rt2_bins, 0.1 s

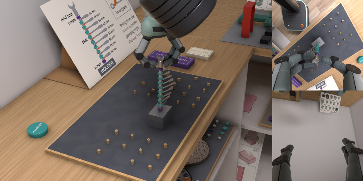R 102 -430 1647, 79 -46 -39, 52 85 5, 126, tips 0 -75 146, 12 74 147, -12 74 147. L 311 394 1011, 0 0 -100, 3 100 0, 14, tips 0 17 130, 12 -15 130, -12 -15 130. Base. Camera -568 797 1537, 80 -30 -53, -38 -92 -5

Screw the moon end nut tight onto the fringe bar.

0 128 128 128 128 128 128 0 128 128 128 128 128 128 128 128 128 128 128 128 128 128 169 226 128 128 128 128 128 128 128 128 128 128 128 128
